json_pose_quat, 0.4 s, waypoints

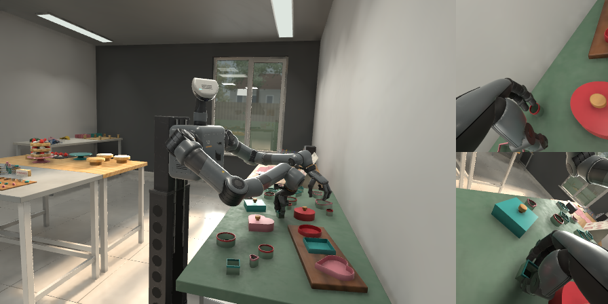R 436 155 32, 0 0 -100, -56 83 0, 29, tips 17 23 124, 26 69 125, 6 69 124, -13 40 66. L 597 318 93, 0 0 -100, -97 26 0, 57, tips 17 -9 124, 27 -82 125, 6 -82 125, -13 -40 67. Base. Camera 691 -1133 481, -39 91 -13, 92 40 5
{"right": {"position": [0.436, 0.155, 0.032], "rotation": [0.000, 0.293, -0.956, 0.001], "gripper": 0.029, "thumb": [0.017, 0.023, 0.124], "index": [0.026, 0.069, 0.125], "middle": [0.006, 0.069, 0.124], "ring": [-0.013, 0.040, 0.066]}, "left": {"position": [0.597, 0.318, 0.093], "rotation": [0.001, -0.610, 0.792, -0.001], "gripper": 0.057, "thumb": [0.017, -0.009, 0.124], "index": [0.027, -0.082, 0.125], "middle": [0.006, -0.082, 0.125], "ring": [-0.013, -0.040, 0.067]}, "base": [0.000, 0.000, 0.000]}

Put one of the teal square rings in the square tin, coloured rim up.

{"right": {"position": [0.441, 0.148, 0.070], "rotation": [0.001, 0.289, -0.957, 0.001], "gripper": 0.013, "thumb": [0.018, 0.036, 0.120], "index": [0.025, 0.062, 0.123], "middle": [0.006, 0.063, 0.122], "ring": [-0.013, 0.040, 0.062]}, "left": {"position": [0.657, 0.316, 0.064], "rotation": [0.004, -0.609, 0.793, -0.003], "gripper": 0.047, "thumb": [0.017, -0.013, 0.123], "index": [0.027, -0.077, 0.125], "middle": [0.006, -0.077, 0.125], "ring": [-0.013, -0.039, 0.067]}}
